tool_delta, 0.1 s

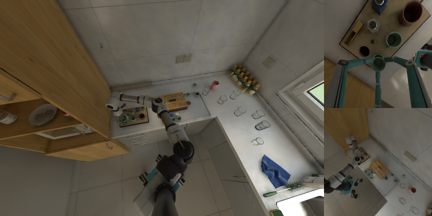R -385 985 456, 0 100 -1, 36 -1 -93, 40, tips 0 -26 199, 23 13 199, -24 14 199. Base. Head -46 59. Camera 1073, 0 86 51, 100 0 0

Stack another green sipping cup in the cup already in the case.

R498499507501499500486t500510498i486492496m514492496 B500500500
